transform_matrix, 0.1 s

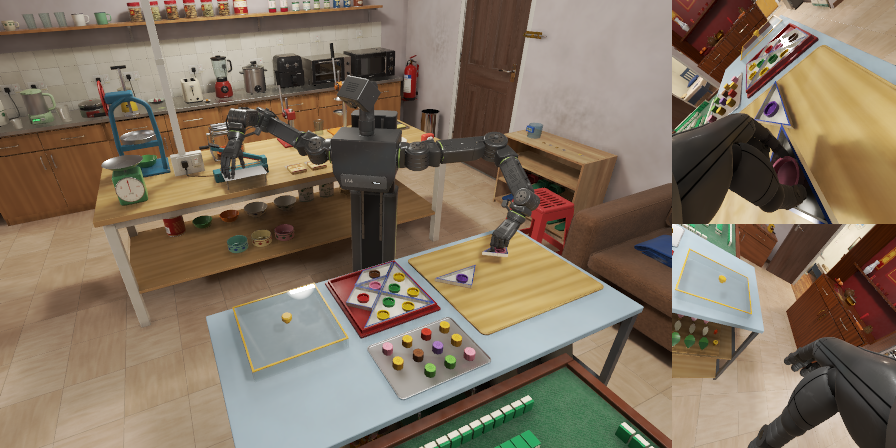R 359 -439 333, 0 0 -100, 100 0 0, 81, tips 13 -10 103, 18 89 104, 3 90 105, -11 90 102, -24 88 86. L 282 542 66, -1 0 -100, -75 66 1, 21, tips 13 -16 104, 13 -62 105, 5 -37 56, -8 -35 50, -17 -32 45. Base. Camera 1651 340 934, -83 -25 -50, -27 96 -4
right matrix: -0.002 1.000 -0.002 0.359 1.000 0.002 0.000 -0.439 0.000 -0.002 -1.000 0.333; gripper: 0.081; thumb: 0.013 -0.010 0.103; index: 0.018 0.089 0.104; middle: 0.003 0.090 0.105; ring: -0.011 0.090 0.102; little: -0.024 0.088 0.086
left matrix: -0.661 -0.750 -0.011 0.282 -0.750 0.661 -0.002 0.542 0.009 0.007 -1.000 0.066; gripper: 0.021; thumb: 0.013 -0.016 0.104; index: 0.013 -0.062 0.105; middle: 0.005 -0.037 0.056; ring: -0.008 -0.035 0.050; little: -0.017 -0.032 0.045
base: 0.000 0.000 0.000

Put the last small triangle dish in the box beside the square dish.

right matrix: -0.002 1.000 -0.001 0.359 1.000 0.002 0.001 -0.439 0.001 -0.001 -1.000 0.333
left matrix: -0.576 -0.818 0.002 0.348 -0.818 0.576 -0.001 0.507 0.000 -0.002 -1.000 0.066; gripper: 0.006; thumb: 0.013 -0.023 0.103; index: 0.013 -0.055 0.104; little: -0.017 -0.033 0.045
